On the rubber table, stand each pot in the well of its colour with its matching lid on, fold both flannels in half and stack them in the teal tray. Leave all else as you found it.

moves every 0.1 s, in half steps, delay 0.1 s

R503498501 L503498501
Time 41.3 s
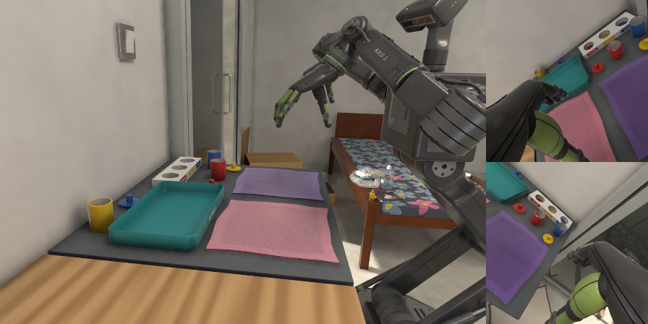C516 R559525525500600500400500505096t515488623i521606624m504606625r487607622l472604602e584483602 L537532448499600500600501494096t515512623i521394624m504394625r487393622l472396602e589520385

R503492501 L503492501
R503478501e500482500 L503478501e498482501
R503462501e500464500 L503460503e498464501
R501452502e500456500 L501450504e498454501
R501456504e500458500 L503454501e498458501
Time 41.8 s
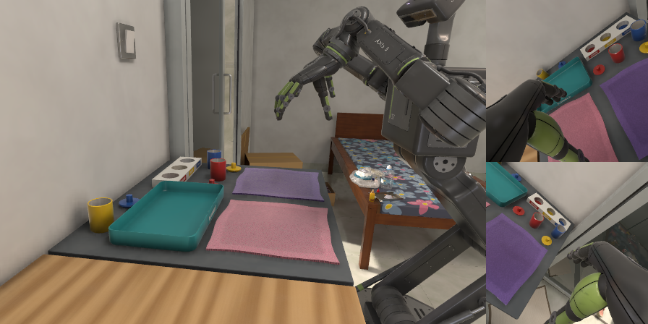C516 R559518525500600500400500505096t515488623i521606624m504606625r487607622l472604602e584476602 L537524448499600500600501494096t515512623i521394624m504394625r487393622l472396602e588514385

R503464503e498462501 L503464501e502462499
R503478501e498474501 L503478501e503474497
R503494501
hold
hold
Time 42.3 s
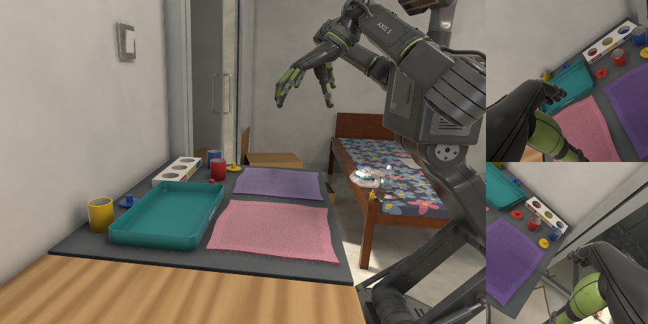C516 R559514525500600500400500505096t515488623i521606624m504606625r487607622l472604602e584471602 L537520448500600500600500494096t515512623i521394624m504394625r487393622l472396602e589509384

hold
hold
B502503502
B506509506
B512518512
B518528518
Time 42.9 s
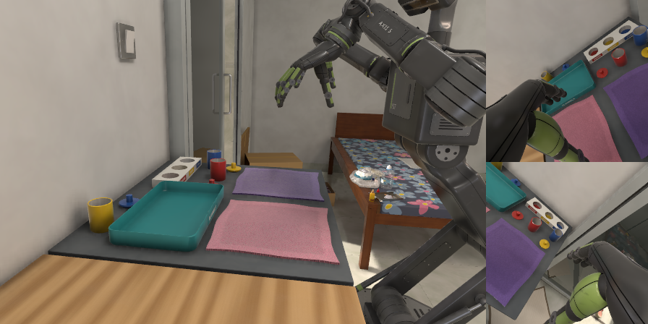C516 R559513524500600499400500505096t515488623i521606624m504606625r487607622l472604602e582471600 L536519446499600500600501494096t515512623i521394624m504394625r487393622l472396602e588509383

B524536524
B528543528
B531548532
B534552534
B535555536
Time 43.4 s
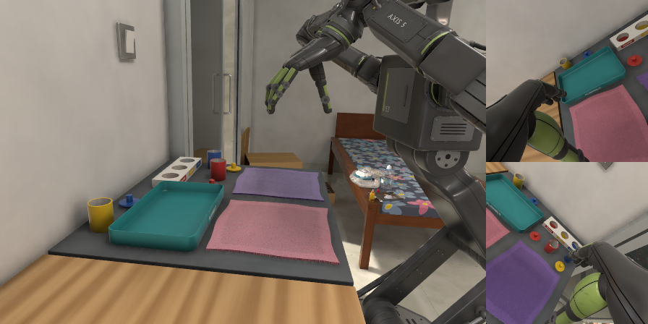C516 R543514496500600500400500495096t515488623i521606624m504606625r487607622l472604602e560471574 L528520416500600500600500504096t515512623i521394624m504394625r487393622l472396602e586509358

B536558538
B536558539
B536556537
B535554535
B532549532
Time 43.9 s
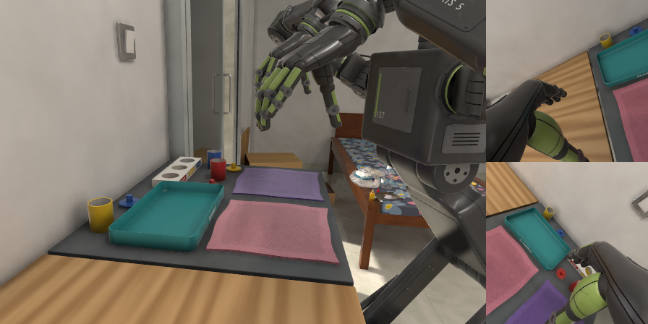C516 R524514451501600500402500481096t515488623i521606624m504606625r487607622l472604602e531471531 L521520370500600500598500518096t515512623i521394624m504394625r487393622l472396602e587509322

B528544529
B524537525
B519529520
B514521514
B509513508
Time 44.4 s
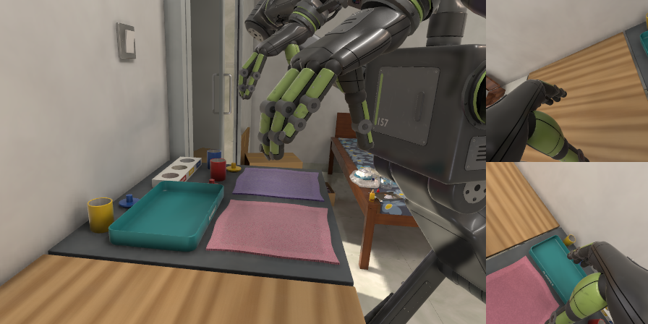C516 R516513417500600500404500471096t515488623i521606624m504606625r487607622l472604602e514471498 L521520336499600500596501527096t515512623i521394624m504394625r487393622l472396602e590509295

hold
hold
hold
hold
hold
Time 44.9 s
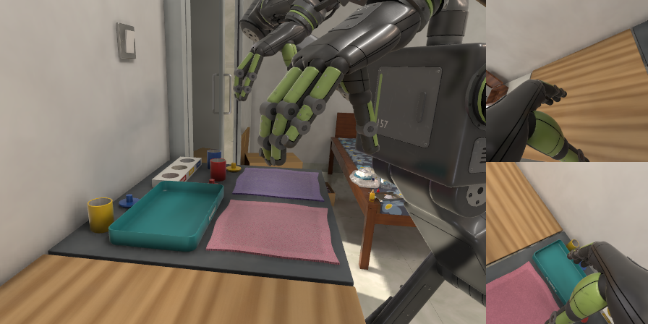C516 R515513414500600500405500470096t515488623i521606624m504606625r487607622l472604602e511471494 L521519333499600500596501529096t515512623i521394624m504394625r487393622l472396602e591509291

hold
hold
hold
hold
hold
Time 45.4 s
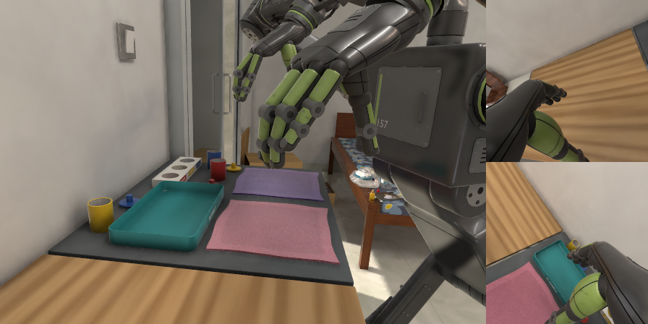C516 R515514412500600500405500470096t515488623i521606624m504606625r487607622l472604602e511471493 L521520332500600500596500529096t515512623i521394624m504394625r487393622l472396602e591509291

hold
Lr500504501
Li501500500m501500500r500524499l501512505
Li502500500m502500500r501558481l504543504
Lr502560455l507563481
Li502500500r503540449l506551456
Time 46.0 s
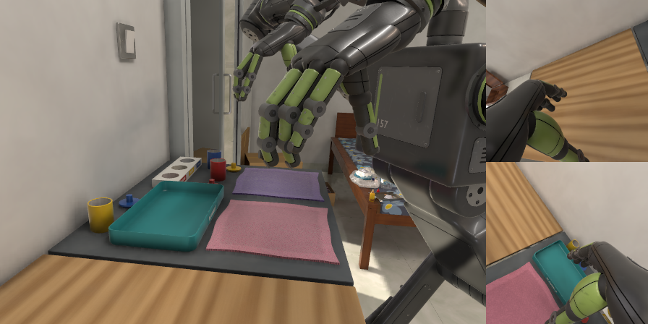C516 R515514413500600500405500470096t515488623i521606624m504606625r487607622l472604602e511471493 L521520332500600500596500529096t515512623i522395624m505394625r487421620l473411608e591509291

Ll503524456
Ll501502474
Ll500500494
Lr500499496l500499497
Rr500497501 Ll500500498
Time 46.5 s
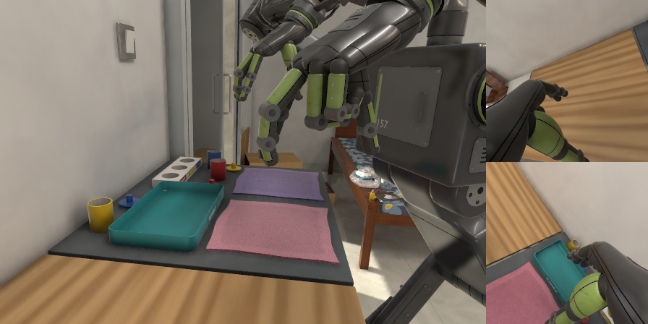C516 R515514413500600500405500470096t515488623i521606624m504606625r487607622l472604602e511471493 L521520332500600500596500529096t515512623i524395624m506394625r490461569l479461562e591509291

Ri501500500m501500500r500476499l501488505 Lr500500498
Ri502500500m502500500r501442481l505457504 Lr500500499
Rr502439455l507437481
Ri502500500r502460450l506449455
Rl502477457
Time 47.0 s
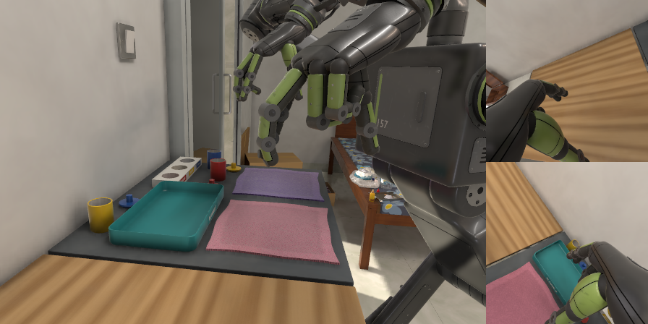C516 R515514413500600500405500470096t515488623i523605624m506606625r488552604l476562606e511471493 L521520332500600500596500529096t515512623i524395624m506394625r490460566l479461560e591509291

Rr501499488l500497475
Rl500500494
R494502502t500501500m500499500r501501495l501500496
R477512502503498501500
R454526503505494502500i500497501
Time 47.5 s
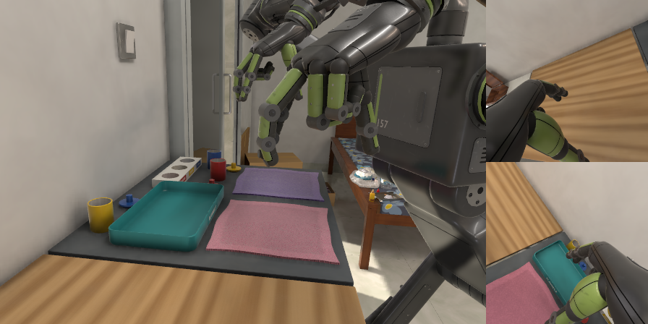C516 R514514413500600500405500470096t515488623i524605624m506606625r490540570l478538562e511471493 L521520332500600500596500529096t515512623i524395624m506394625r490460566l479461560e591509291

R429540502508492504500t500502501i500498501m500498500
R413548500508490506500t500503501i500496501m500496500
R408552502508490506500
R406552503508490506500t500504501i500497500m501500500
R406552503510490505500t500513502i500496501m500495500r500500499l500500499
